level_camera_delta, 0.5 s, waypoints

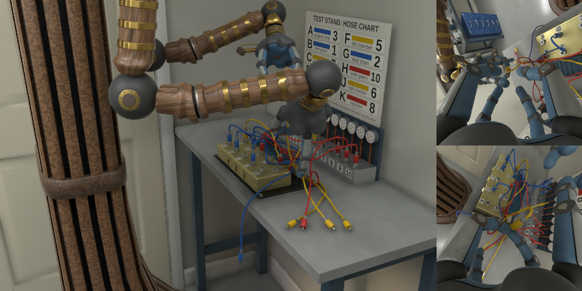R 195 443 1164, -9 71 70, 99 1 12, 0, tips 0 -8 162, 128 1 172, 0 9 162, -115 0 177. L 170 346 1277, 0 65 -76, -64 58 50, 52, tips 0 35 179, 35 0 179, -1 -36 179, -36 0 179. Camera 1485, -1 38 93, 100 3 0

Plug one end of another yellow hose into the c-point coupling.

R500500500500499499500t500516485i502499498m500474475r499500500 L513499482487479507501t500500500i500500500m500500501r501500500
